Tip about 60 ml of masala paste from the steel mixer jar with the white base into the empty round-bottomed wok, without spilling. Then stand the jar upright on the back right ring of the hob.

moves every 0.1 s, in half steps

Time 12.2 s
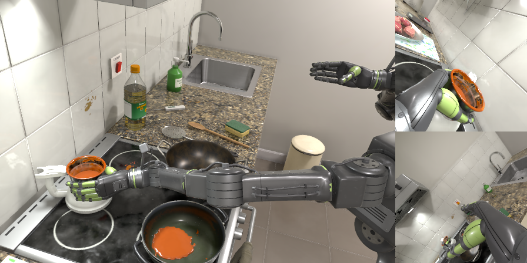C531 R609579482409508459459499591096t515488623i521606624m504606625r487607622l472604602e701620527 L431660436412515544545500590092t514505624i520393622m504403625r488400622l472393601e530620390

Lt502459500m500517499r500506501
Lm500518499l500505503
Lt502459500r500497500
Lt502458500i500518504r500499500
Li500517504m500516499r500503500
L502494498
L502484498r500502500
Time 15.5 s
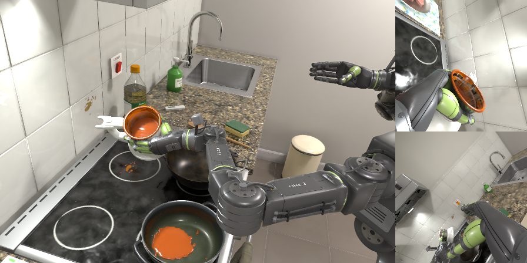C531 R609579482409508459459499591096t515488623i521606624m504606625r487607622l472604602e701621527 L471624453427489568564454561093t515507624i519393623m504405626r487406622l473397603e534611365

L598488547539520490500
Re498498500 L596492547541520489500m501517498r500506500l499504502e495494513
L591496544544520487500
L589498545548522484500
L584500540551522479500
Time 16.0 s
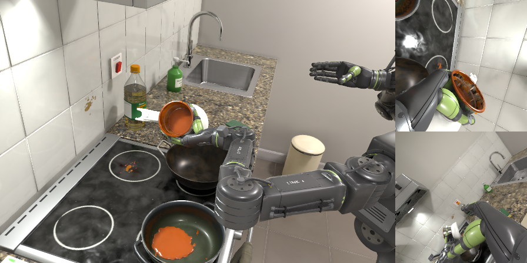C531 R609579482409508459459499591096t515488623i521606624m504606625r487607622l472604602e701620527 L499622467438467572565427522093t515507624i520393623m503406626r487407622l474398604e533611369

L577498537554522476500
L569498535556520474500
L559498530557520472500
L548498525557518470500
L539498519553518471500
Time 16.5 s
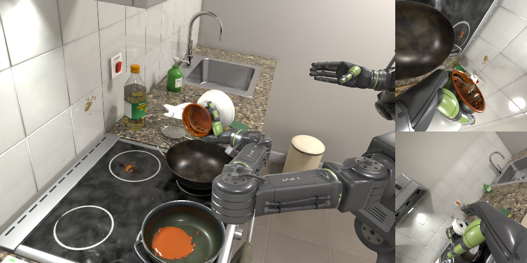C531 R609579482409508459459499591096t515488623i521606624m504606625r487607622l472604602e701620527 L515622475440447560545415471093t515507624i520393623m504406626r487407622l474398604e532613374

L522496510548516474500
L509496502538514476500
L502496500527510482500
L502494500516508490500
L504494499509506494500
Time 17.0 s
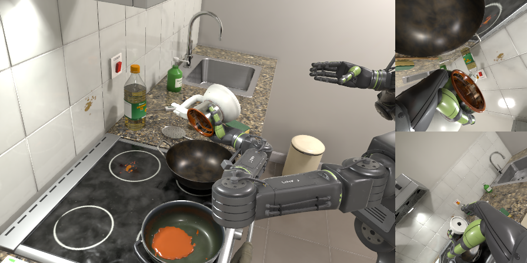C531 R608579482409508459459499591096t515488623i521606624m504606625r487607622l472604602e701620527 L518622476436442550525422443093t516507624i520393623m504406626r487407622l474398604e532615372

hold
hold
hold
hold
hold
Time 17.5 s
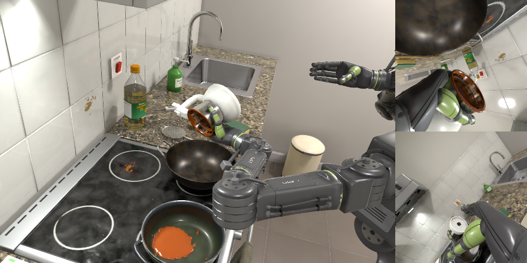C531 R609579482409508459459499591096t515488623i521606624m504606625r487607622l472604602e701620527 L518622476436442550523423441093t516507624i520393623m504406626r487407622l474398604e532615372

L502494500
hold
hold
hold
hold
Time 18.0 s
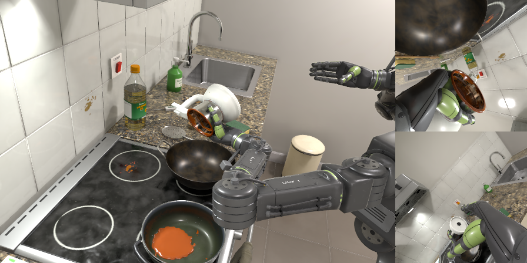C531 R608579482409508459459499591096t515488623i521606624m504606625r487607622l472604602e701620527 L518622476436442550523423441093t516507624i520393623m504406626r487407622l474399604e532615372

hold
hold
hold
L512356487526498519500
Re500500500 L522216477551498540500e501460494
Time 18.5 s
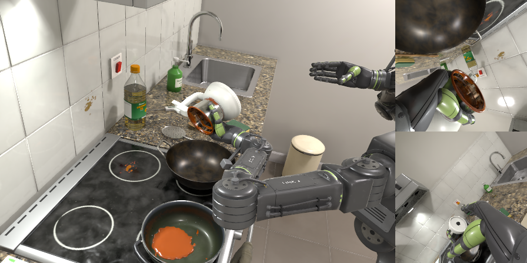C531 R608579482409508459459499591096t515488623i521606624m504606625r487607622l472604602e701620527 L518612476439436546528428436093t515507624i520392623m504406626r488406622l474398603e533614371

L530156469562498550500e495452515
L529214472552498542500e493456534
L509442494512498508500e497490507
Re496502499 L486688519467502470500e505530476
L472820530443504453500e507546474
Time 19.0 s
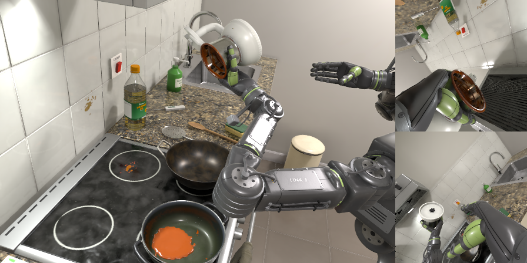C531 R609579482409508459459499591096t515488623i521606624m504606625r487607622l472604602e700621527 L523569472455415525541455421093t516507624i520393623m504406626r487407622l474399604e532609372

L478788521450502457500
L500552500492500491500
L521300483534498526500
L533170473558498545500e495456517
L531210471551498540500e493452534
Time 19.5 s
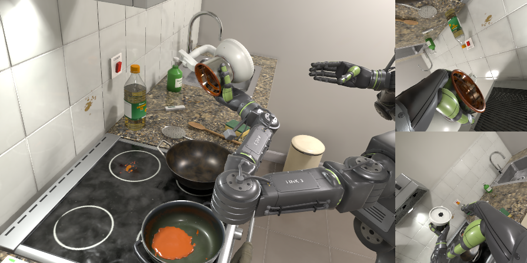C531 R609579482409508459459499591096t515488623i521606624m504606625r487607622l472604602e701620527 L521574472453417528540451422093t515507624i520393623m504406626r488407622l474398604e532608372

L507438492512498508500
L483688518467502470500
L470824531443504453500
L476792523448502456500
L500552502490500490500e498502500
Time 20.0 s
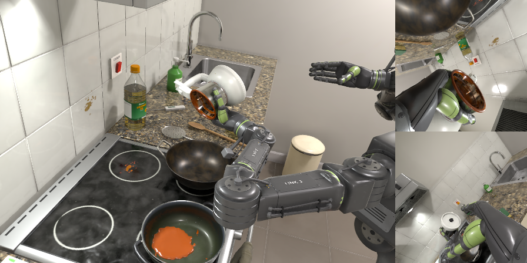C531 R608579482409508459459499591096t515488623i521606624m504606625r487607622l472604602e701620527 L519605475441431543530432433093t516507624i520393623m504406626r487407622l474399604e533614371

L523298483534498528500e502470500
L533166471559498547500e497452515
L531208471554498542500
L507438492512500508500
L483688518467502470500
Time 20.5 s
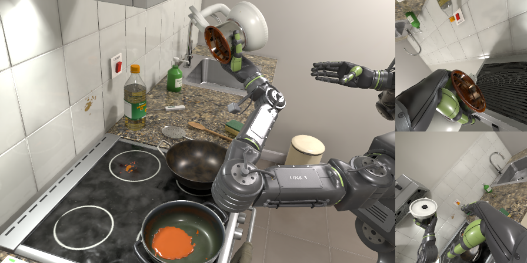C531 R610579482409507459459499591096t515488623i521606624m504606625r487607622l472604602e701620527 L524560470458412521543460419093t516507624i520393623m504406626r487407622l474399604e532606374

L470824531443502451500
L478790523450502455500e500534498
L500550500492500491500
L521298483534498528500
L531170473556498545500e497454515
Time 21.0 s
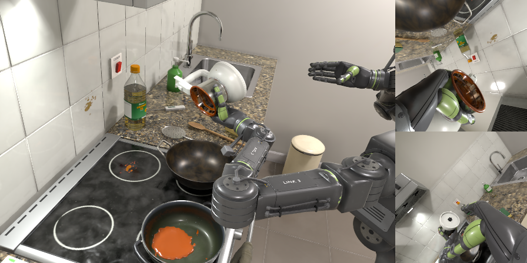C531 R608579483409508459459499591096t515488623i521606624m504606625r487607622l472604602e701620527 L519593474445425537535439428093t515507624i520392623m504406626r488407622l474398604e533611371

L531206471551498540500e490456533
L509440492511500506500e497494505
L483688518467502470500e507526474
L470824531443502453500e509544474
L474812524449502451500e500542500
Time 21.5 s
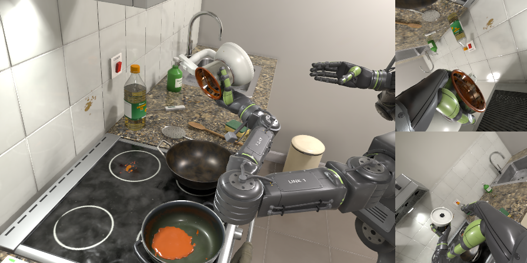C531 R609579482409508459459499591096t515488623i521606624m504606625r487607622l472604602e701620527 L521586473447422535536443426093t516507624i520393623m504406626r487407622l474399604e533611371

L482696504484504454500e498522502
L487558484524504458500e505504487
L485492477542502458500
L483492475544500458500
L481498475544500458500
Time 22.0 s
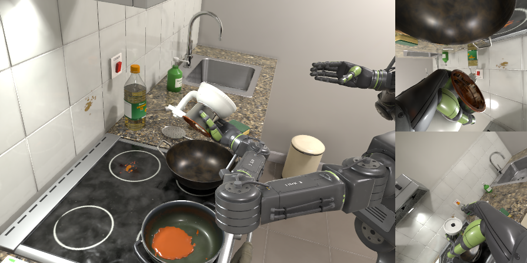C531 R609579482409508459459499591096t515488623i521606624m504606625r487607622l472604602e701620527 L514622472423447535507438422093t516507624i520392623m504406626r488407622l474399604e534614368

L481478477550500463500
L490358473573500479500
L502226471598500498500
L512166471610498508500e484466552
L514214477593498507500e475462587
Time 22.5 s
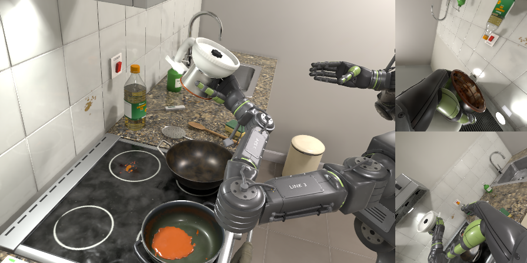C531 R608579482409508459459499591096t515488623i521606624m504606625r487607622l472604602e701620527 L510585464414450501498500400093t517507624i520393623m504406626r488407622l474399604e533609369

L507440496519500502500e493494518
L497686515438502497500e519526435
L491820524394502493500e523536426
L496790519403502494500e512526469
L505564503477502499500e503506493
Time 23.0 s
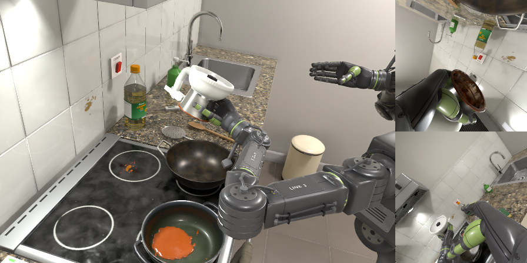C531 R608579482409508459459499591096t515488623i521606624m504606625r487607622l472604602e701620527 L510612466413454517497470405093t517507624i520393623m504406626r488407622l474399604e535613364

L509300484562498505500e495484513
L513168473606496507500e482466553
L514214477595498505500e475462585
L507440492520500500500e495490513
L497688513438502495500
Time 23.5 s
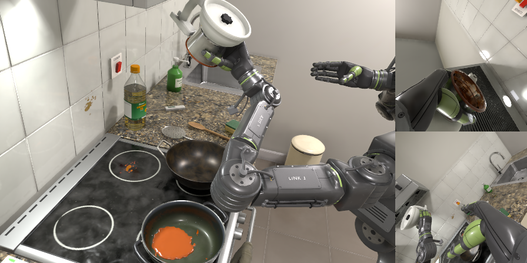C531 R609579483409507459459499591096t515488623i521606624m504606625r487607622l472604602e701620527 L512562462415449488499524403093t517507624i519393623m504406626r487407622l474400604e532607374

L489824525394504491500
L493816524396504493500
L501698516434502495500
L508568509475502497500
hold
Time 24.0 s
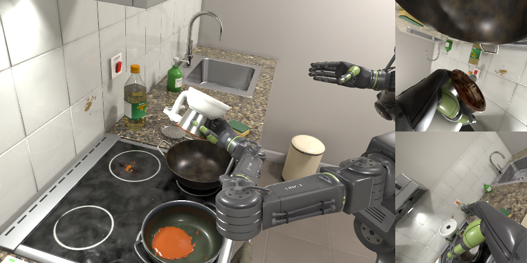C531 R608579482409508459459499591096t515488623i521606624m504606625r487607622l472604602e701620527 L510624468413457524496457410093t517507624i520393623m504406626r488407622l474400604e535614365

hold
hold
hold
hold
hold
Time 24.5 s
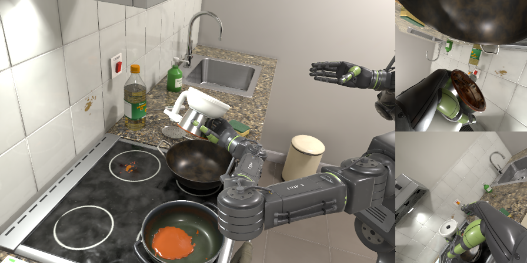C531 R608579482409508459459499591096t515488623i521606624m504606625r487607622l472604602e701620527 L510623468413458524496457410093t517507624i520393623m504406626r488407622l474400604e535614365

hold
L504494499
hold
hold
hold
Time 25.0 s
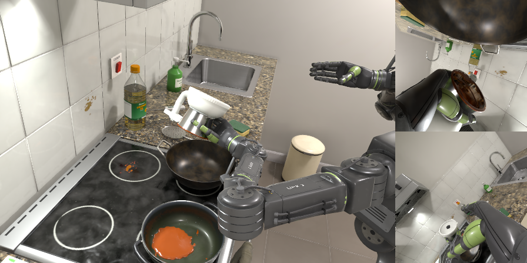C531 R609579482409508459459499591096t515488623i521606624m504606625r487607622l472604602e701620527 L510623468413458524496458410093t517507624i520393623m504406626r488407622l474400604e535614365

hold
hold
hold
hold
hold
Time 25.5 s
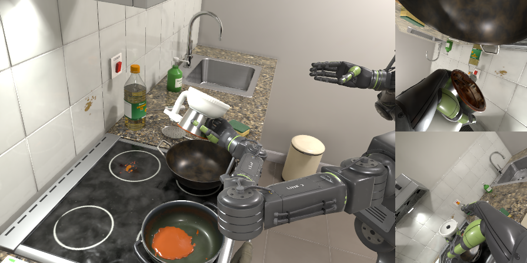C531 R609579482409508459459499591096t515488623i521606624m504606625r487607622l472604602e701620527 L510623468413458524496457410093t517507624i520393623m504406626r488407622l474400604e535614365

hold
hold
hold
hold
R507490515507508505500
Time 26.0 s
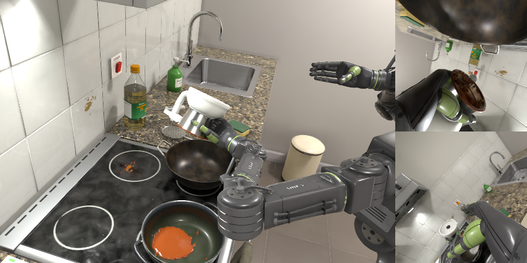C531 R608579482409508459459499591096t515488623i521606624m504606625r487607622l472604602e701620527 L510623468413458524496458410093t517507624i520393623m504406626r488407622l474400604e535614365

R510482531512518508500
R514480536514522507500
R513480532514520507500
R510486520509514506500
hold
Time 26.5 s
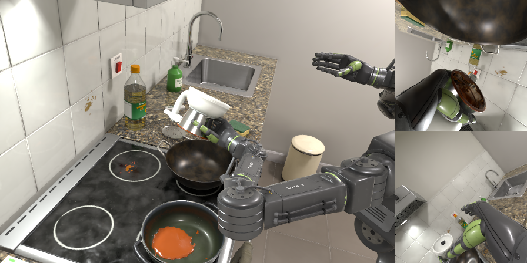C531 R610575491403506475474486596096t515488623i521606624m504606625r487607622l472604602e703619527 L510623468413458524496458410093t517507624i520393623m504406626r488407622l474400604e535614365

hold
hold
hold
hold
hold
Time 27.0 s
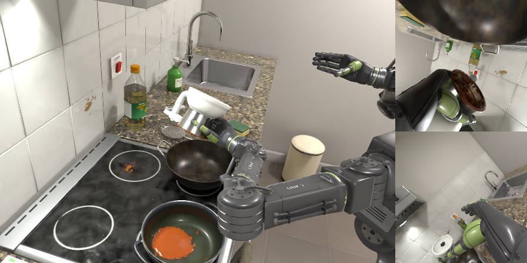C531 R610575491403505475475486596096t515488623i521606624m504606625r487607622l472604602e702619527 L510623468413458524496458410093t517507624i520393623m504406626r488407622l474400604e535614365

hold
hold
R505496497
R507496496
hold
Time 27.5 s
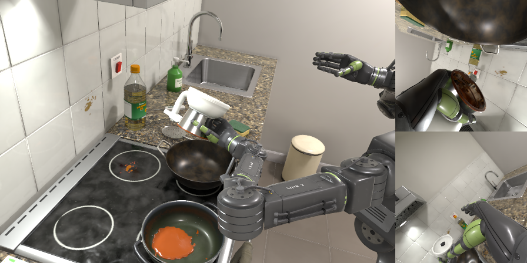C531 R610575491403505475475486596096t515488623i521606624m504606625r487607622l472604602e702619528 L510623468413458524496458410093t517507624i520393623m504406626r488407622l474400604e535614365

hold
hold
L503352487547498502500
L504210473593496505500
R506496499500500500500e498500500 L510152467612496507500e481462555
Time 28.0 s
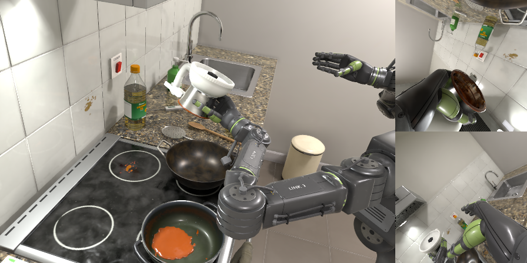C531 R610575491403505475475486596096t515488623i521606624m504606625r487607622l472604602e702619528 L510603466413452512498479402093t517507624i520393623m504406626r488407622l474399604e534612365

Re502498500 L514216477595498507500e477458586
L507436496521500504500e494488520
L499686516436502497500e519526435
L493818524394502493500e523536426
L496790519405502493500
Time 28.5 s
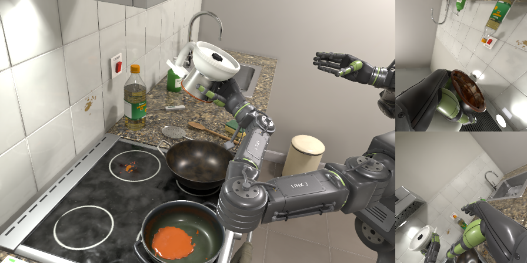C531 R611575491403506475475487596096t515488623i521606624m504606625r487607622l472604602e703618528 L510596465413451508498486401093t517507624i520393623m504406626r487407622l474400604e535611365

L503562504479502498500
L507298484564498503500
L513168473606496507500
L515212476595498505500e476458583
L505440493518500500500
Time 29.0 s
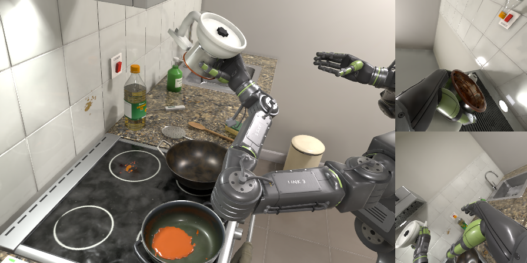C531 R611574491403505475475486596096t515488623i521606624m504606625r487607622l472604602e703618528 L511562462415449487500526403093t517507624i520393623m504406626r488407622l474400604e532607375

L497682513438502497500
L489822525396504491500
L494796522402504492500t500449499i501528506r500506500l498503502
R504498499 L502556502479502498500
L509296484564498505500
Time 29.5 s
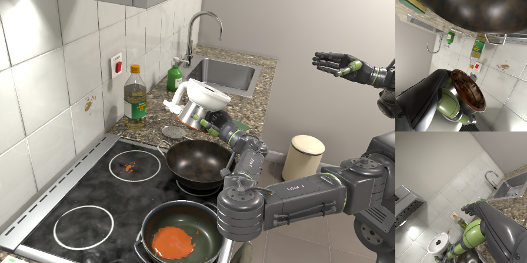C531 R609575491403506475475487596096t515488623i521606624m504606625r487607622l472604602e703618528 L509611466413454517497471404093t517507624i521392623m504406626r488407622l475400604e535613364

Re500502500 L513170475606496507500r500506500l497502501e481464557
L514214477595498505500e475458585
L507436492520500500500e495486515
L495688513438502495500l498496498
L488818523396504493500
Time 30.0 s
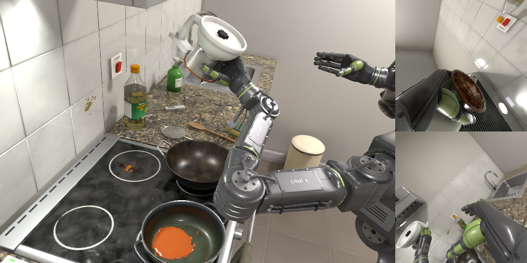C531 R611575491403505475475487596096t515488623i521606624m504606625r487607622l472604602e703618528 L511578464414449497499507400093t516507624i520392623m504406626r488407622l474399604e533610369

L494794522403504494500
L504556501481500498500
L511300483562498503500
L513166475606496507500e483464555
L514212477595498505500e475460585
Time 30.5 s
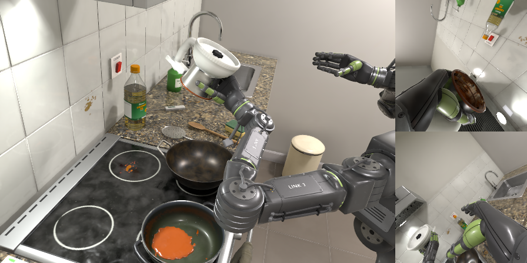C531 R611574491403506475475486596096t515488623i521606624m504606625r487607622l472604602e703618528 L510576463414448496499509400094t516507624i521392623m504406626r488407622l473396602e533610370

L505440493520500500500e495490513
L495686513438502495500e519526433
L488818523396504491500e523534426
L494796522402504492500
L505562503479502498500
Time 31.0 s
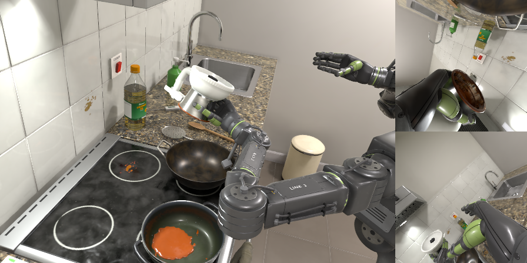C531 R610574490403506475475486596096t515488623i521606624m504606625r487607622l472604602e703618528 L510612466413454517497470405094t516508624i521392623m504406626r488407622l473396602e535613364

L509300484564498503500
L513166473606496507500
L513210475595498505500e477460586
L505438493520500500500
L497682513438502497500
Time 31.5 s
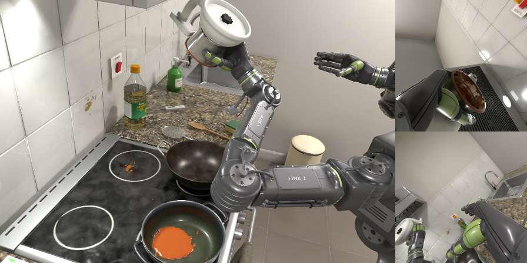C531 R611574491403505475475487596096t515488623i521606624m504606625r487607622l472604602e703618527 L512562462415449488499524403094t515508624i520392623m504406626r487407622l472396602e532607374

L489822525394504493500
L494790520405504493500
L504558501481500498500
L511300483564498503500e492482518
L513166475606496507500e483462557
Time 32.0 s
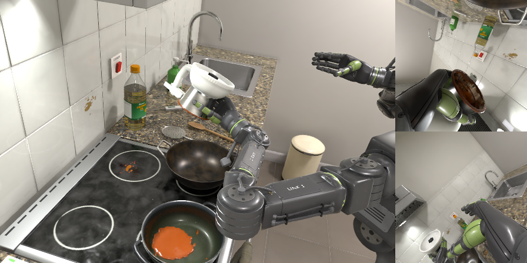C531 R610575491403506475475487596096t515488623i521606624m504606625r487607622l472604602e703618528 L510594465414450507498489401094t516508624i521391623m504406626r488406622l473396602e534612366

L512210477595498505500e475460585
L505440493520500500500e495492515
L495686513438502495500e519526433
L489818525396504491500e523536426
L495816524396504493500
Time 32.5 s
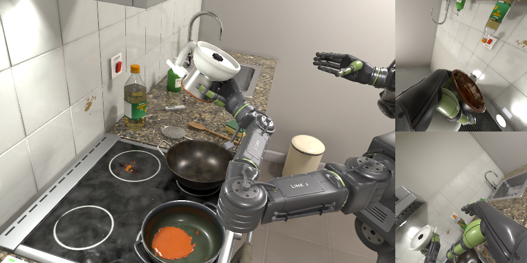C531 R610575491403506475474487596096t515488623i521606624m504606625r487607622l472604602e703618528 L510597465413451509498486401094t516508624i521391623m504406626r488407622l473396602e535612365

L503702516434502495500
L506566507475502497500
L504496501
hold
hold
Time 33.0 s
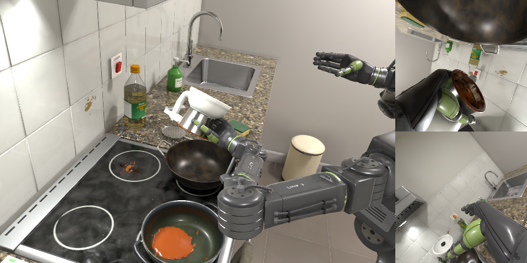C531 R611575491403505475475487596096t515488623i521606624m504606625r487607622l472604602e703618528 L511623468413458524496457410094t516508624i521391623m504406626r488406622l473396602e535614365

hold
hold
hold
hold
hold
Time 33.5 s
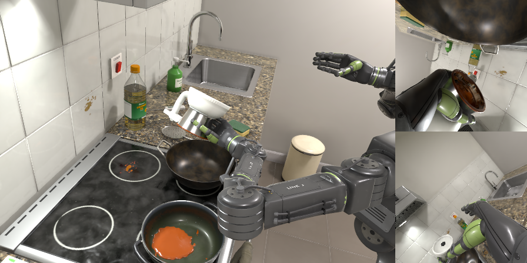C531 R610575491403506475475487596096t515488623i521606624m504606625r487607622l472604602e703618528 L510623468413458524496457410094t516508624i521391623m504406626r488406622l473396602e535614365

L504494499
hold
hold
hold
hold
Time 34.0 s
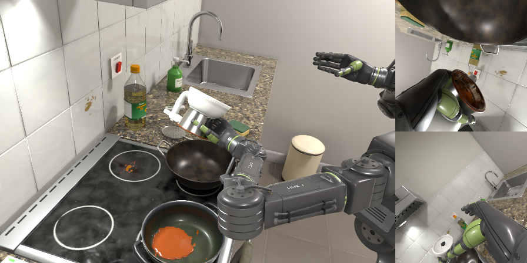C531 R610575491403506475475486596096t515488623i521606624m504606625r487607622l472604602e703618528 L510623468413458524496457410094t516508624i521391623m504406626r488406622l473396602e535614365

hold
hold
hold
hold
hold
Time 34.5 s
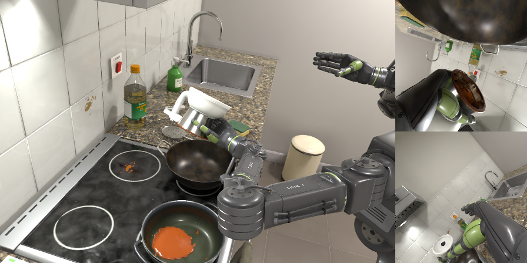C531 R610575491403506475475486596096t515488623i521606624m504606625r487607622l472604602e703618528 L510623468413458524496457410094t516508624i521391623m504406626r488406622l473396602e535614365

L505352485547498502500
L506210472595496507500
L510154469612494509500e481464557
L512216479593496507500e474460589
L505442497519500502500e493494516
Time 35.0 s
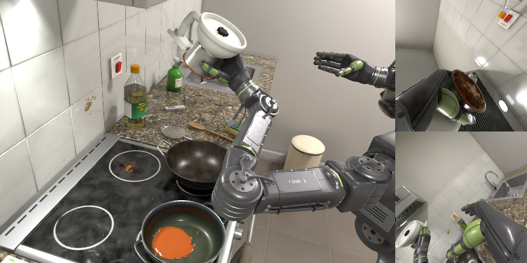C531 R611574490403505475475486596096t515488623i521606624m504606625r487607622l472604602e703618528 L511568462415449491500519402094t516508624i521392623m504406626r488407622l473396602e532607375

L499684515438504497500e519528435
L493820524394504491500e524536421
L496794519403504494500e512526469
L502558502479500498500e503504493
L509298484564498503500e493482516
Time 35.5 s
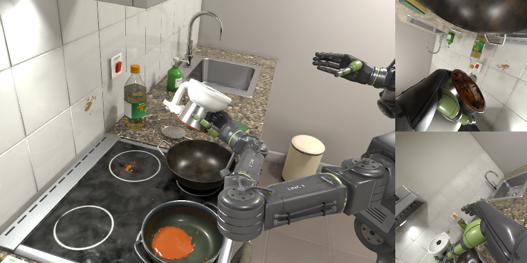C531 R610575490403506475475486596096t515488623i521606624m504606625r487607622l472604602e703618528 L510616467413455519497466406094t516507624i522391623m505406626r488406622l473395602e535613364

L513166475606496507500e481466557
L514212477595498505500e475464585
L505440493520500500500e495492515
L495684513440502494500e517524435
L489820525394504493500
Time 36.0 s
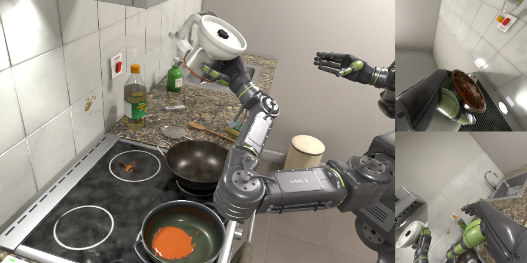C531 R611575491403505475475487596096t515488623i521606624m504606625r487607622l472604602e703618528 L511578464414449497499507400094t516508624i521391623m504406626r487407622l473396602e533610369

L494796522403504494500
L504558501481500498500
L511296483564498503500
L513168475606498507500e483466557
L513212475595498505500e477456585
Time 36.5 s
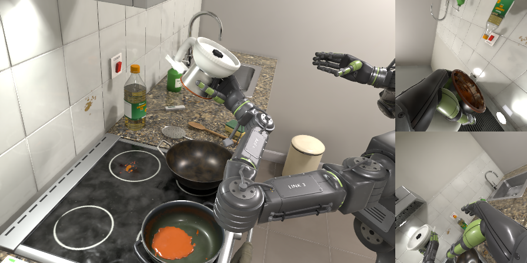C531 R610575491403506475475487596096t515488623i521606624m504606625r487607622l472604602e703618528 L510585464414449501499500400094t516508624i521391623m504406626r488406622l473395602e533610370

L505442493518500500500
L495684513438502495500
L489822525394504491500
L496790519405504493500
L504558501481500498500
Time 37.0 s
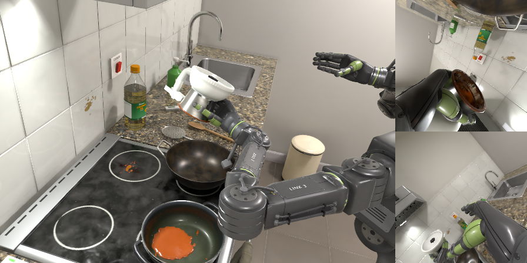C531 R610575490403506475475486596096t515488623i521606624m504606625r487607622l472604602e703618528 L510612466413454517497469405094t516508624i521391623m504406626r488407622l473396602e535613364

L509298484564498503500
Re500500500 L513164475606496507500e481462555
L514212477595498505500e475456585
L507430492523500501500
L495684513440502494500
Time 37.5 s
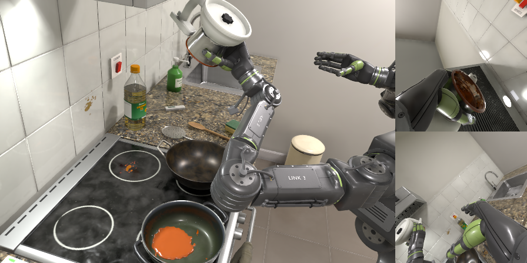C531 R611574491403505475475486596096t515488623i521606624m504606625r487607622l472604602e703618527 L512558461415449485499529404094t515508624i521392623m504406626r487407622l473396602e532607374

L489820525396504493500
L494794520403504494500
L504556501479500498500
L509298484564498503500
Re500498500 L513168475606498507500e481462555
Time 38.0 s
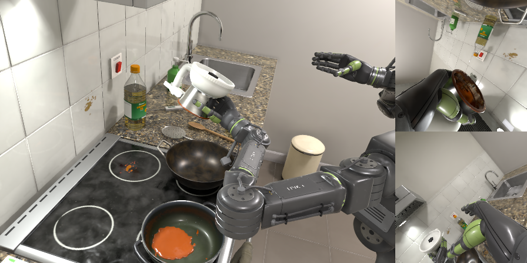C531 R610575491403506475475487596096t515488623i521606624m504606625r487607622l472604602e703618528 L510594465414450506499490401094t516508624i521391623m504406626r488406622l473395602e534612366

L513216475593498505500e477456585
L506428491523500501500e494488520
L496676511442502494500e518524437
L489820525396504491500e523536426
L495818524394504493500e510528469
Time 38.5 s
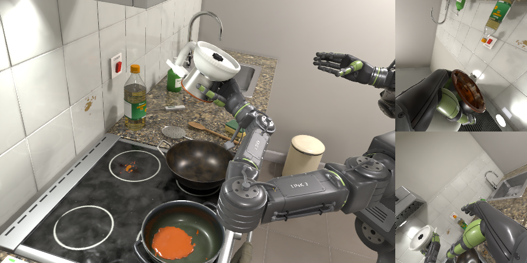C531 R611575491403505475475487596096t515488623i521606624m504606625r487607622l472604602e703618528 L511587464414450503499497400094t516508624i521391623m504406626r488407622l473396602e535612365

L503700516434502495500
L506568509475502497500
L504496501
hold
hold
